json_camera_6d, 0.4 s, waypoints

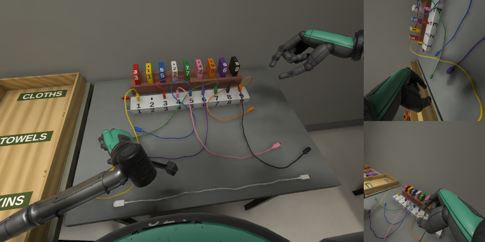R 247 -133 440, -58 51 64, -45 -85 27, 13, tips 15 27 124, 15 67 125, 6 44 74, -10 40 66, -21 39 60. L -205 98 509, -64 49 59, 9 81 -57, 11, tips 15 -28 125, 15 -65 125, 6 -44 75, -10 -40 66, -22 -39 60. Base. Head -8 52. Camera 574, 1 -58 -82
{"right": {"position": [0.247, -0.133, 0.440], "rotation": [-0.679, 0.125, -0.723, -0.446, -0.853, 0.271], "gripper": 0.013, "thumb": [0.015, 0.027, 0.124], "index": [0.015, 0.067, 0.125], "middle": [0.006, 0.044, 0.074], "ring": [-0.010, 0.040, 0.066], "little": [-0.021, 0.039, 0.060]}, "left": {"position": [-0.205, 0.098, 0.509], "rotation": [0.762, 0.312, 0.567, 0.092, 0.815, -0.573], "gripper": 0.011, "thumb": [0.015, -0.028, 0.125], "index": [0.015, -0.065, 0.125], "middle": [0.006, -0.044, 0.075], "ring": [-0.010, -0.040, 0.066], "little": [-0.022, -0.039, 0.060]}, "base": [0.000, 0.000, 0.000], "head": [-0.140, 0.907]}

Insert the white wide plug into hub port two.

{"right": {"position": [0.247, -0.133, 0.439], "rotation": [-0.680, 0.127, -0.722, -0.445, -0.854, 0.269], "gripper": 0.013, "thumb": [0.016, 0.028, 0.124], "index": [0.015, 0.067, 0.125], "middle": [0.006, 0.043, 0.074], "ring": [-0.010, 0.040, 0.066], "little": [-0.021, 0.039, 0.060]}, "left": {"position": [-0.172, 0.236, 0.501], "rotation": [0.608, 0.373, 0.700, 0.155, 0.810, -0.566], "gripper": 0.011, "thumb": [0.015, -0.028, 0.124], "index": [0.015, -0.065, 0.125], "middle": [0.006, -0.044, 0.074], "ring": [-0.010, -0.040, 0.067], "little": [-0.021, -0.039, 0.059]}, "base": [0.000, 0.000, 0.000], "head": [-0.139, 0.907]}
